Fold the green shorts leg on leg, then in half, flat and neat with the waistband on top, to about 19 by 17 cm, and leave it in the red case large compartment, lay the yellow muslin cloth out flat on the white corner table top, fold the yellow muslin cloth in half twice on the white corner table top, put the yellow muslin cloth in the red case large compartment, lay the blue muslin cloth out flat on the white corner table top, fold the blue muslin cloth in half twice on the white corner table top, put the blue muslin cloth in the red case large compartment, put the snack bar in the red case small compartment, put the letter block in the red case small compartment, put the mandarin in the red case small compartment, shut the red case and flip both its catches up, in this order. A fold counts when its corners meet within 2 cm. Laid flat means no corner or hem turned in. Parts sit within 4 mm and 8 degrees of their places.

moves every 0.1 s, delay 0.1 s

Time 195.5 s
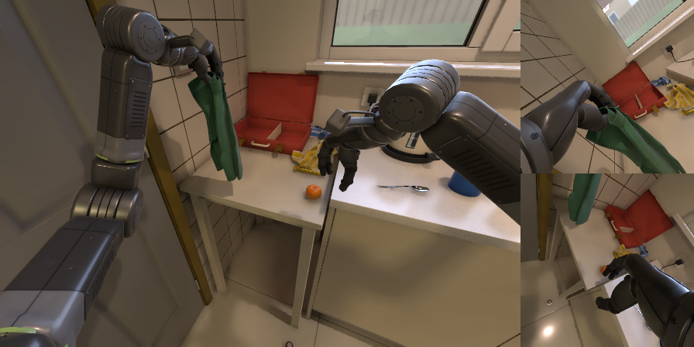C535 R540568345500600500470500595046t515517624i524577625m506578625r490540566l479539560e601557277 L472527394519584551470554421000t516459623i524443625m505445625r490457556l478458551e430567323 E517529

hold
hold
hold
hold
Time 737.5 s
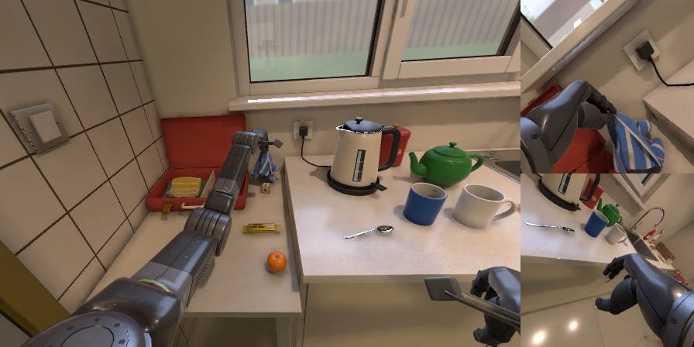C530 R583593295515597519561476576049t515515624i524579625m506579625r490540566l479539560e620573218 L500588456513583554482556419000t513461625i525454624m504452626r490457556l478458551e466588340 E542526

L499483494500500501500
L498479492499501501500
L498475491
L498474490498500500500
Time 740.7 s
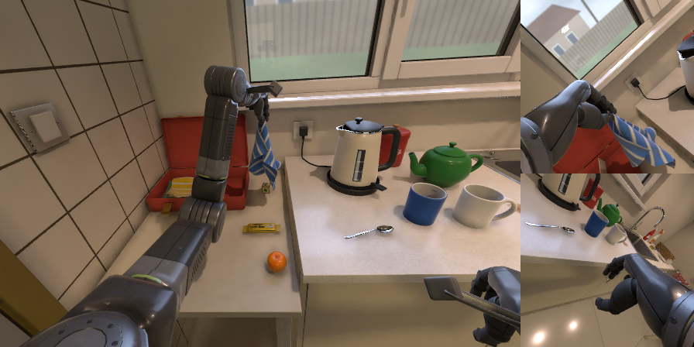C530 R583593295515597519561476576049t515515624i524579625m506579625r490540566l479539560e620573218 L501544415515588544471547417000t513461625i525454624m504452626r490457556l478458551e464581343 E542526

hold
hold
hold
E499497
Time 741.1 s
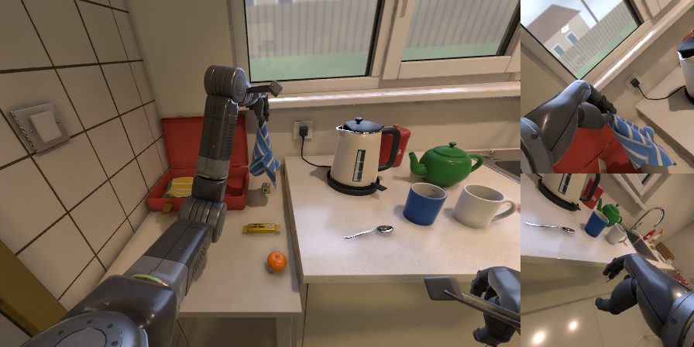C530 R583593295515597519561476576049t515515624i524579625m506579625r490540566l479539560e620573218 L501544415515588544471547417000t513461625i525454624m504452626r490457556l478458551e464581343 E542526

E497487
E495479
E495481
hold
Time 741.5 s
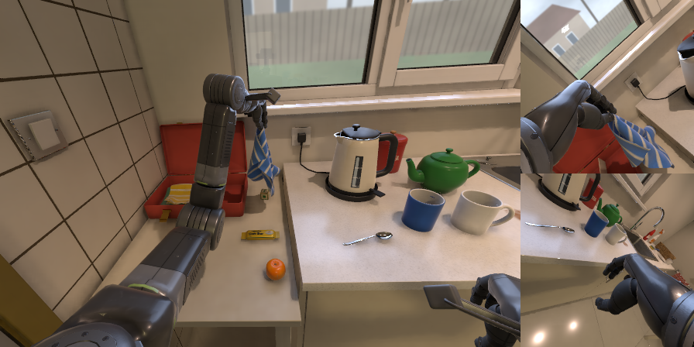C528 R583593296515597519560476576049t515515624i524579625m506579625r490540566l479539560e620573218 L500545414515588545471547417000t513461625i525454624m504452626r490457556l478458551e463582343 E542523

hold
hold
hold
hold
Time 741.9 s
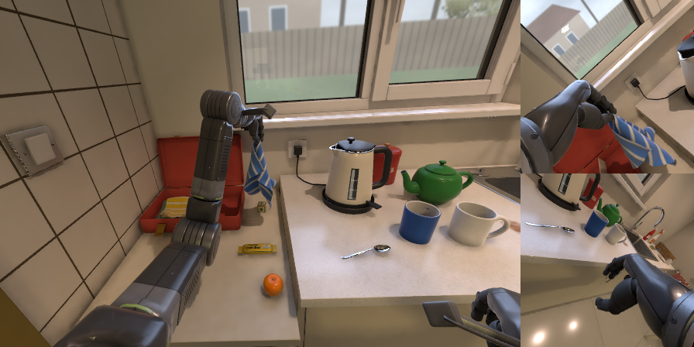C525 R580592295515597519560476576049t515515624i524579625m506579625r490540566l479539560e617571218 L496543414515588545472547416000t513461625i525454624m504452626r490457556l478458551e460580342 E541522

hold
hold
hold
hold
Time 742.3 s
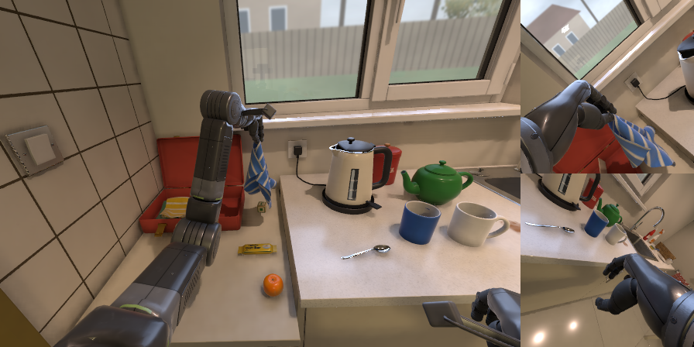C525 R580592296515597519560476576049t515515624i524579625m506579625r490540566l479539560e617571218 L496543414515588545472547416000t513461625i525454624m504452626r490457556l478458551e460580342 E541522

hold
hold
hold
hold
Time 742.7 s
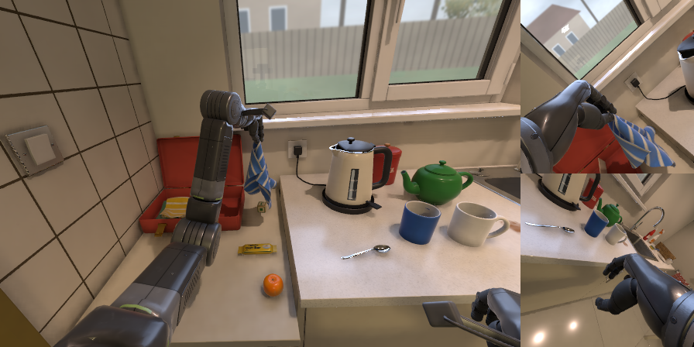C525 R580592296515597519560476576049t515515624i524579625m506579625r490540566l479539560e617571218 L496543414515588545472547416000t513461625i525454624m504452626r490457556l478458551e460580342 E541522

hold
hold
hold
hold
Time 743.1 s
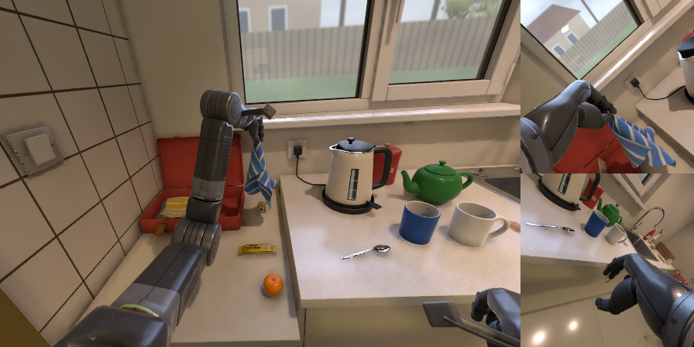C525 R580592296515597519560476576049t515515624i524579625m506579625r490540566l479539560e617571218 L496543414515588545472547416000t513461625i525454624m504452626r490457556l478458551e460580342 E541522

hold
hold
hold
hold
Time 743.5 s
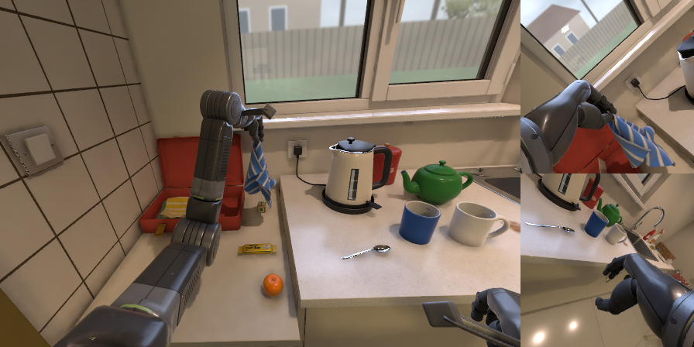C525 R580592296515597519560476576049t515515624i524579625m506579625r490540566l479539560e617571218 L496543414515588545472547416000t513461625i525454624m504452626r490457556l478458551e460580342 E541522

hold
hold
hold
hold
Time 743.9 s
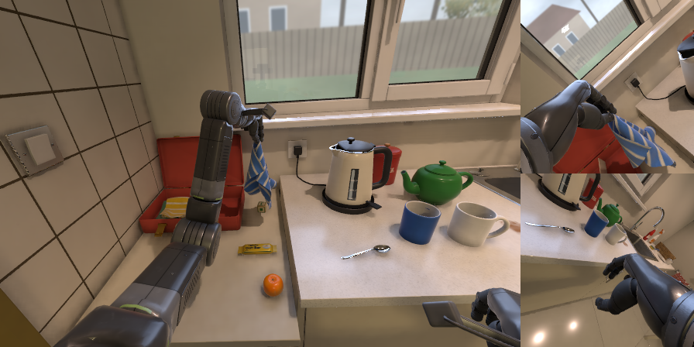C525 R580592296515597519560476576049t515515624i524579625m506579625r490540566l479539560e617571218 L496543414515588545472547416000t513461625i525454624m504452626r490457556l478458551e460580342 E541522

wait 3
L496498495502499500500
L492498491503497499500
L485498485505495499500
L481499481506494499500
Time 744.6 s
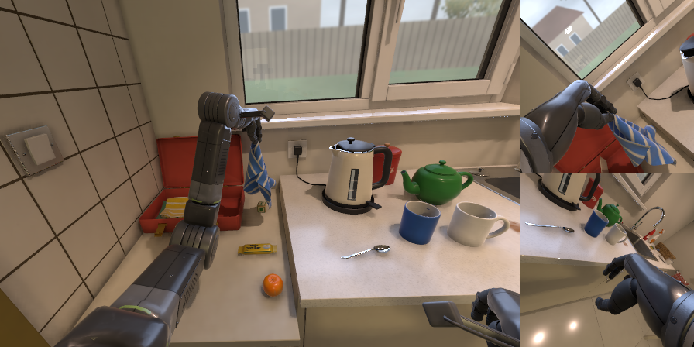C525 R580592295515597519560476576049t515515624i524579625m506579625r490540566l479539560e617571218 L492543410513586550476552418000t513461625i525454624m504452626r490457556l478458551e457583341 E541522

L478499478507494498500
L478499479507494498500
L479499479507494498500
L480499480507494499500
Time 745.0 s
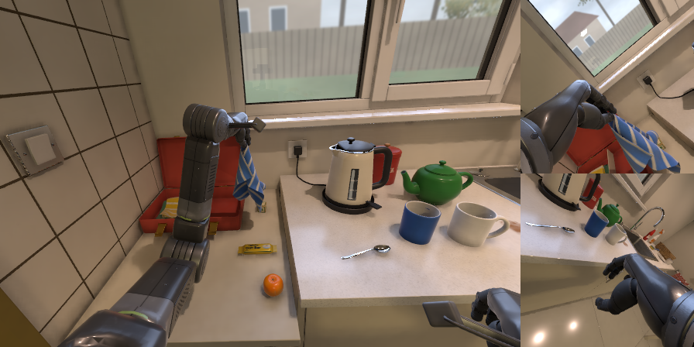C525 R582595297514597519559476577049t515515624i524579625m506579625r490540566l479539560e620574220 L485546404511580558485559421000t513461625i525454624m504452626r490457556l478458551e453593338 E541522

L483499483506495499500
L488499488504496499500
L494499493
hold
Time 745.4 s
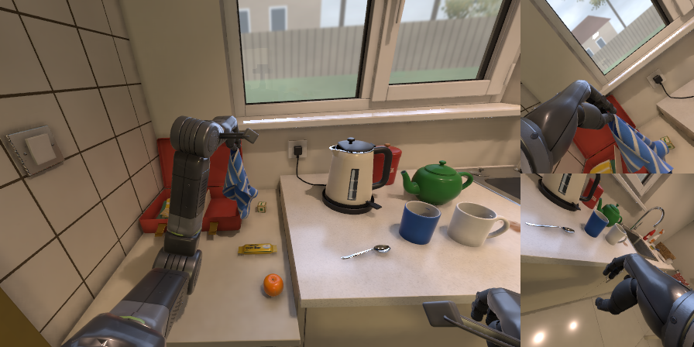C525 R582595297514597519559476577049t515515624i524579625m506579625r490540566l479539560e620574220 L480546399509576564490565424000t513461625i525454624m504452626r490457556l478458551e449597335 E541522

hold
hold
L500498498
hold
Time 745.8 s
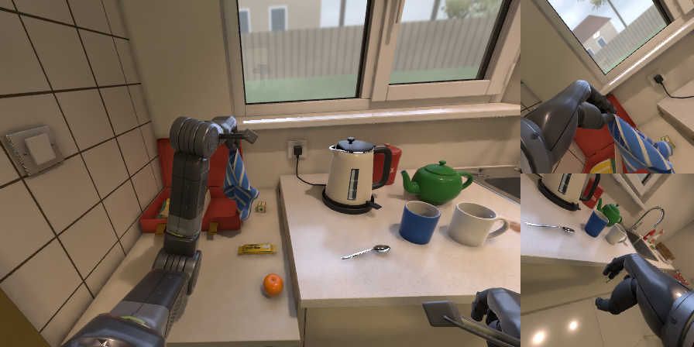C525 R582595297514597519559476577049t515515624i524579625m506579625r490540566l479539560e620574220 L480546399509577564490564424000t513461625i525454624m504452626r490457556l478458551e449597335 E541522

hold
hold
hold
L501498499
